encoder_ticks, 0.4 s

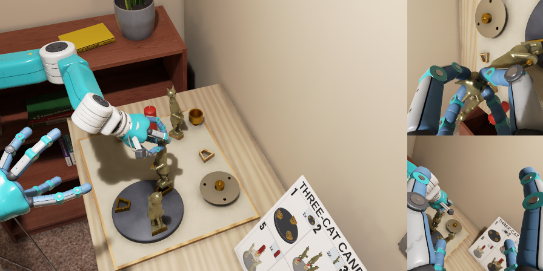R joints 61 68 -2 136 -109 62 -32, 404 -171 483, 74 67 -7, 63 -73 -25, 126, tips 0 -73 123, 72 0 123, 0 72 123, -72 0 123. L joints 89 28 -61 88 -136 97 -52, 598 68 231, 70 14 -70, -33 -81 -49, 19, tips 0 16 121, 17 0 121, 0 -17 121, -18 0 122. Torso joints 433. Base. Camera 555 -640 1024, 14 66 -74, 98 -18 2
2739,2824,2024,3601,813,2756,1682,126,0,-73,123,72,0,123,0,72,123,-72,0,123,3057,2369,1349,3054,504,3148,1454,19,0,16,121,17,0,121,0,-17,121,-18,0,122,433,0,0,2048

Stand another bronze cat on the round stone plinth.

2740,2824,2024,3601,813,2756,1682,126,0,-73,123,72,0,123,0,72,123,-72,0,123,3079,2323,1339,2974,517,3191,1475,5,-1,9,117,6,0,116,-4,-4,114,2,0,110,433,0,0,2048
